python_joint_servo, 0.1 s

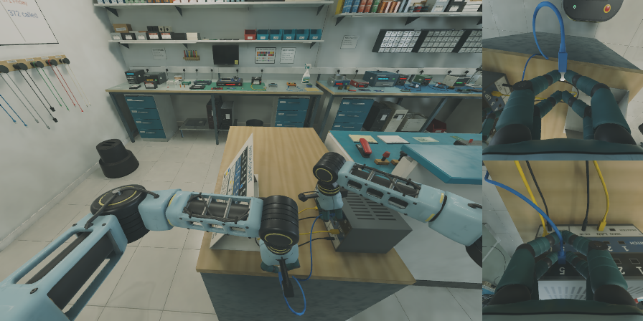R joints 80 51 -87 96 72 -97 46, 495 -296 967, -1 -28 -96, 100 -2 -1, 0, tips 19 -5 129, 19 4 130, -19 10 130, -19 -13 131. L joints 77 7 -86 109 71 -90 14, 333 -94 992, 10 -14 -99, -5 99 -14, 1, tips 18 8 131, 19 -9 130, -19 -6 130, -19 4 130. Torso joints 754. Base. Camera 142 -1 1468, 80 2 -60, 2 -100 0
right.servo_j([1.391, 0.885, -1.523, 1.679, 1.257, -1.699, 0.808])
right.gripper.move(0.000)
right.move_thumb(0.019, -0.005, 0.129)
right.move_index(0.019, 0.004, 0.130)
right.move_middle(-0.019, 0.010, 0.130)
right.move_ring(-0.019, -0.013, 0.131)
left.servo_j([1.339, 0.121, -1.499, 1.904, 1.241, -1.566, 0.246])
left.gripper.move(0.001)
left.move_thumb(0.018, 0.008, 0.131)
left.move_index(0.019, -0.009, 0.130)
left.move_middle(-0.019, -0.006, 0.130)
left.move_ring(-0.019, 0.004, 0.130)
torso.move(0.754)
base.move(0.000, 0.000, 0.000)

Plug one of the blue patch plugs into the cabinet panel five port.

right.servo_j([1.392, 0.883, -1.523, 1.679, 1.258, -1.702, 0.811])
right.move_thumb(0.019, -0.017, 0.131)
right.move_index(0.019, 0.017, 0.131)
right.move_middle(-0.019, 0.017, 0.131)
right.move_ring(-0.019, -0.017, 0.131)
left.servo_j([1.331, 0.127, -1.488, 1.905, 1.229, -1.544, 0.258])
left.gripper.move(0.000)
left.move_thumb(0.018, -0.013, 0.119)
left.move_index(0.018, 0.027, 0.103)
left.move_middle(-0.019, 0.026, 0.107)
left.move_ring(-0.019, -0.027, 0.106)
